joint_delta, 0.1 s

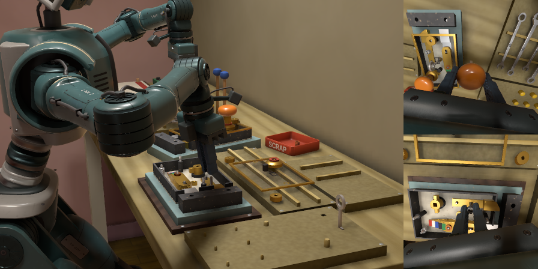R joints 85 68 -80 136 -94 87 41, 350 -223 58, 16 8 -98, 45 -89 0, 12. L joints 108 62 -87 126 -71 101 -102, 340 232 148, 0 0 -100, -20 98 0, 51. Torso joints 328. Base. Camera 201 -1373 460, 11 96 -27, 99 -13 -3

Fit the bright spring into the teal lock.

R496499497498494496499488 L501500501500501501500490
